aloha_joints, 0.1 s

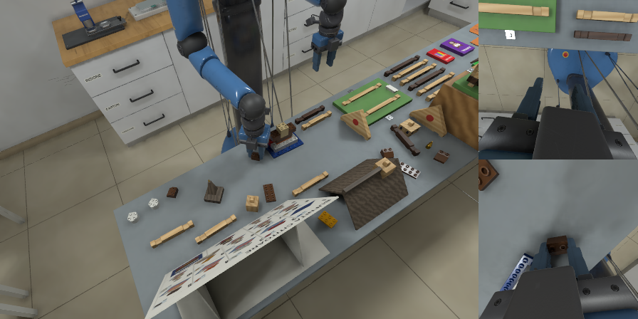R joints -14 -13 98 0 -85 54, 338 -153 20, 0 0 -100, -64 -77 0, 30. L joints -2 -46 139 0 -94 2, 165 213 151, 0 0 -100, 0 -100 0, 50. Torso joints 747. Base. Camera 864 -356 750, -58 15 -80, 39 92 -11
[-0.028, -0.798, 2.431, 0.001, -1.634, 0.030, 0.53, -0.239, -0.229, 1.707, 0.000, -1.480, 0.934, 0.32, 0.747, 0.000, 0.000, 0.000]

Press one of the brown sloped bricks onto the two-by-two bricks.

[-0.028, -0.798, 2.431, 0.001, -1.634, 0.030, 0.53, -0.239, -0.232, 1.727, 0.000, -1.497, 0.943, 0.00, 0.747, 0.000, 0.000, 0.000]
